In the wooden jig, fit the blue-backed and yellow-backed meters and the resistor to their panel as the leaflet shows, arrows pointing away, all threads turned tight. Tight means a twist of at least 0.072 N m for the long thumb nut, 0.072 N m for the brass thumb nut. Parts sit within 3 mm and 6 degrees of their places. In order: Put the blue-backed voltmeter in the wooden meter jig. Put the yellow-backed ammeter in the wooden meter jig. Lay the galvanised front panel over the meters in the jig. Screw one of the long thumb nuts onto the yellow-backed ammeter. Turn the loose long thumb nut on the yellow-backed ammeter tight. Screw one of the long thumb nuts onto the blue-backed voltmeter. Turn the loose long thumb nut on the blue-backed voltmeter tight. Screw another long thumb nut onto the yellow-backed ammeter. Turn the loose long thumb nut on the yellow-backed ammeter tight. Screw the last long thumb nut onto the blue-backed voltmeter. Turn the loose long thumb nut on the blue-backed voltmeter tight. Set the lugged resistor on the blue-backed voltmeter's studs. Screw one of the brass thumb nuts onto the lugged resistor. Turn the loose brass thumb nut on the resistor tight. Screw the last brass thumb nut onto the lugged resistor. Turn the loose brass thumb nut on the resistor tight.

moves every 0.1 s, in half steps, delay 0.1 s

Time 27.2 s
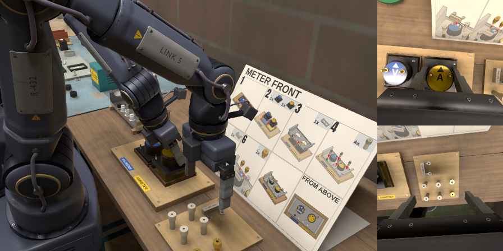C530 R509620392500600500552500415110e455515357 L491639447532593520552500415056e426523450

L497516501
L497514501
hold
hold
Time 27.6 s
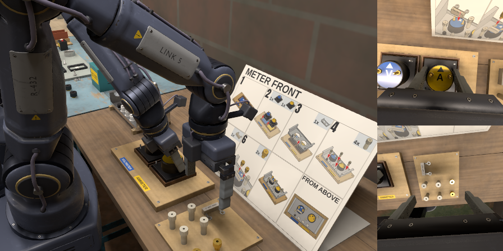C530 R509620392500600500552500415110e455515357 L491643447532593520552500415056e428525447

hold
L497498501
hold
hold
hold
L497498501500500500521
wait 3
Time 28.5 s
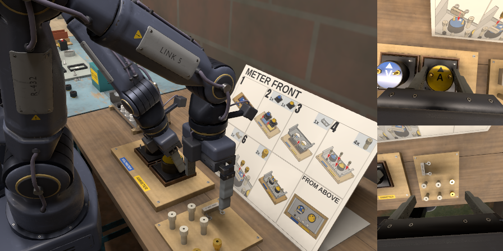C530 R509620392500600500552500415110e455515357 L491643447532593520552500415056e428525447

hold
hold
L497494501
L497482501
